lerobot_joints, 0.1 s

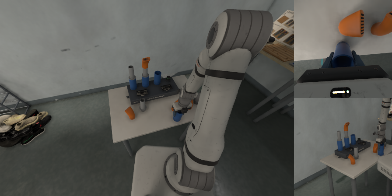R joints 7 27 137 -1 16 -24, 410 -41 68, 0 0 -100, 32 -95 0, 55. Torso joints 448. Base. Camera -1 155 753, 62 4 -79, 6 -100 0
{"j1.pos": 6.6, "j2.pos": 27.2, "j3.pos": 137.1, "j4.pos": -1.1, "j5.pos": 15.9, "j6.pos": -24.4, "grip.pos": 50, "t1.pos": 448.4, "forward.pos": 0.0, "left.pos": 0.0, "turn_left.pos": 0.0}

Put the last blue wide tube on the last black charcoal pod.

{"j1.pos": 6.6, "j2.pos": 27.3, "j3.pos": 137.0, "j4.pos": -1.1, "j5.pos": 15.9, "j6.pos": -24.3, "grip.pos": 39, "t1.pos": 448.4, "forward.pos": 0.1, "left.pos": 0.0, "turn_left.pos": 0.0}
